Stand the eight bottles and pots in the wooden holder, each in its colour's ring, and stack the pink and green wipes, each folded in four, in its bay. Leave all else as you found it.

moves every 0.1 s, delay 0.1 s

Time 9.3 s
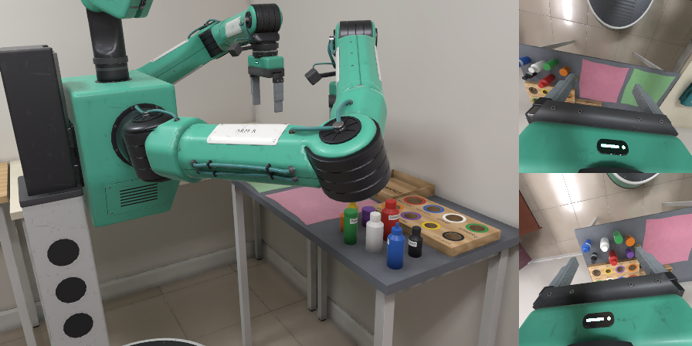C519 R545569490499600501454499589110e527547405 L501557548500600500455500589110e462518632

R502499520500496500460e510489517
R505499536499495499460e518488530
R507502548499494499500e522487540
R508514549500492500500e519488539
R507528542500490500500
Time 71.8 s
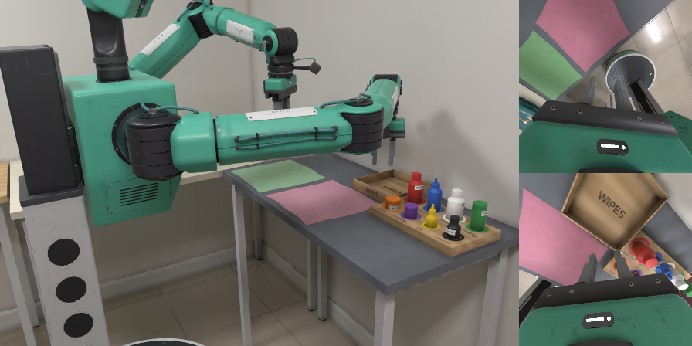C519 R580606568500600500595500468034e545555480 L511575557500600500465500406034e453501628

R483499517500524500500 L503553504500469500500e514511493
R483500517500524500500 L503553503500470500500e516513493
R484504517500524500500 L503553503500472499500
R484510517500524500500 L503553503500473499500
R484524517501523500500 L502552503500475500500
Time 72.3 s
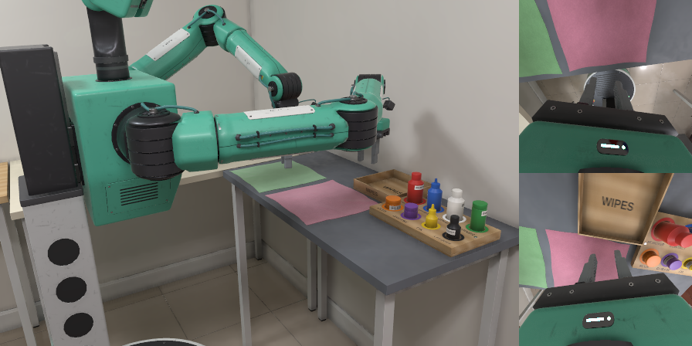C519 R572608577500600500571500429034e544555487 L514604559500600500519500402034e460507625

R484536517501522499500 L502548503500479500500
R487537513500519499500 L501538502500488499500
R490529509500514500500 L500525501500495499500
R494516504500507500500 L499512500
hold
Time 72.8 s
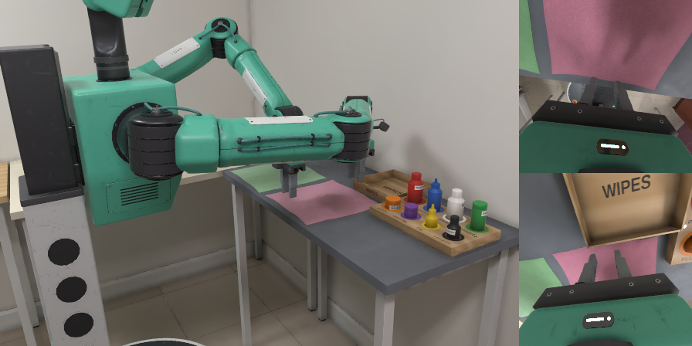C519 R565624584500600500543500410034e542564493 L515624560500600500544500410034e468516621

hold
hold
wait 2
R500499499 L498498500
hold
hold
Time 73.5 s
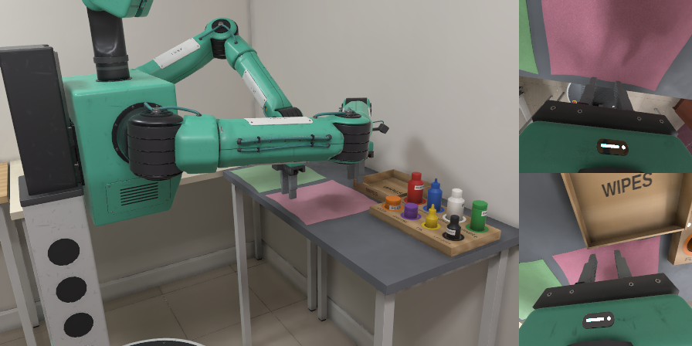C519 R566624584500600500543500410034e541564494 L515624560500600500544500410034e468516621

L499499499
hold
R499500500 L499501500
R497507503 L498508501
R495515506 L497515501e505508497
R495519507 L496519502
R496519506 L497519501
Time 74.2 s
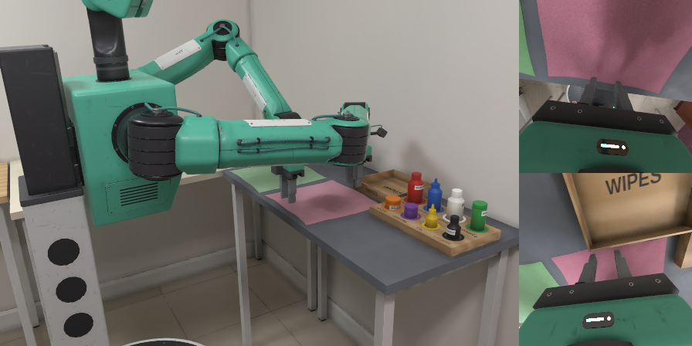C519 R564629586500600500543500410034e541566495 L514629560500600500544500410034e469518621

R497516504 L497517501
R498514501 L498514500
R500508499 L499510500
L499510500
hold
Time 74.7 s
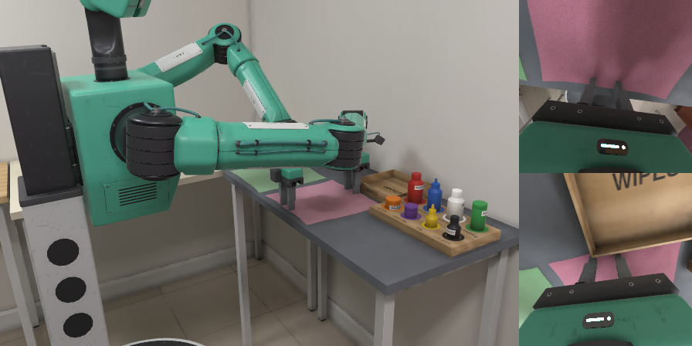C519 R564634588501600501543501410034e540570497 L514634561501600500544499410034e471521620

hold
R500505499499499501500 L498506501501501501500
R500503499498499501490 L498503501501501502490
R500503499498500501490 L498503501500500502490
R500503499499500500490 L498503501500500501490
R500503498500500500490 L498503500501500500490
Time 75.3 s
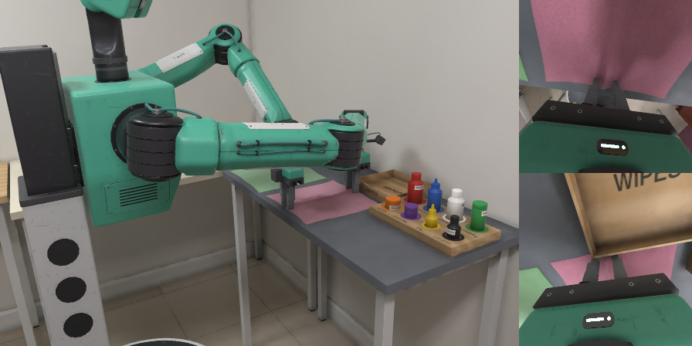C519 R564634588499600499544500410024e539570498 L514633561499600500543500410024e471521620

R500502498500500500490 L498502500501500500490
R500502498499500500493 L499502500500500501493
R499501499499500499495 L499501500500500501493
hold
R500501499500500500500 L499501500501500500495
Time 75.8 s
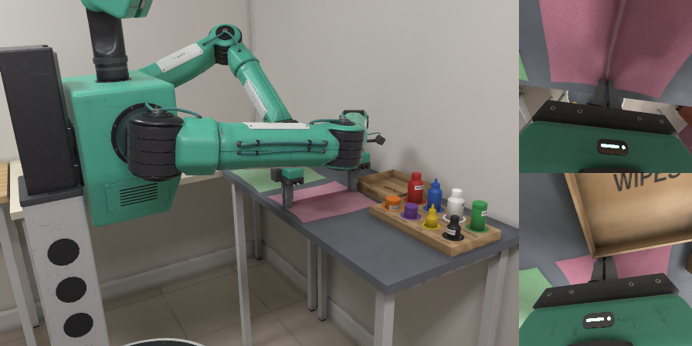C519 R564634588499600499544500410003e539570498 L513633561499600500543500410006e471521620

hold
L499501500500500500500
hold
R499499499 L499499499
R499495499 L499496499
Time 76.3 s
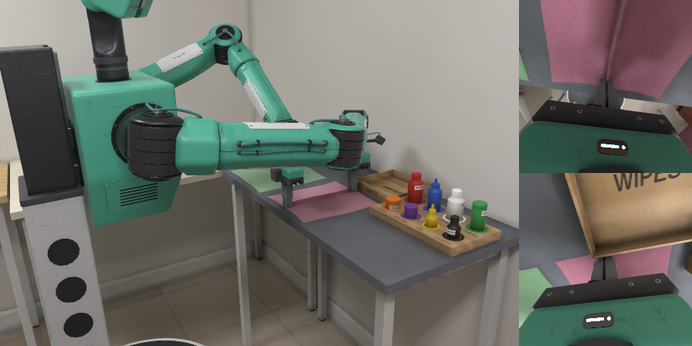C519 R564634588499600499544500410003e539569498 L513633561499600500543501410002e471521620

R499484499 L499485500
R499471500 L498471501
R497459502 L497459502
R496451504 L497452503
R495449507500499500500 L496450506500499500500
